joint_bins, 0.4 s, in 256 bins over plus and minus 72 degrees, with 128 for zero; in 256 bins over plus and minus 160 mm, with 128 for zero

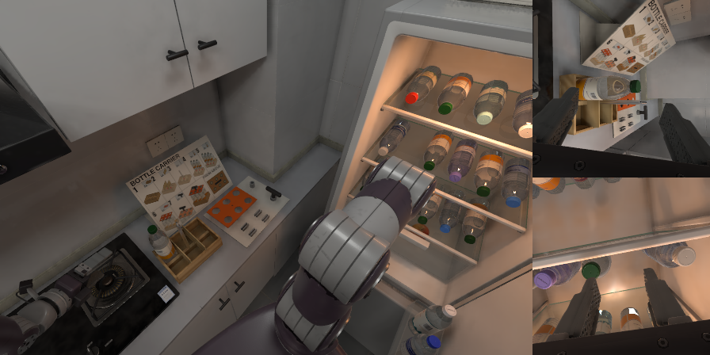R joints 82 10 68 74 -12 -53 6, 181 -743 1212, 31 -94 -15, 95 31 0, 52. L joints 21 39 40 85 -76 -60 -99, 539 168 1079, 61 -67 -43, -6 -58 82, 94. Torso joints 889. Base. Head -36 46. Camera 7 -49 1766, 56 -41 -72, -59 -81 0

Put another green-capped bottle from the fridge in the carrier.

132 142 123 114 129 127 128 140 128 128 128 128 128 128 128 255 128 128 128 128 128 128
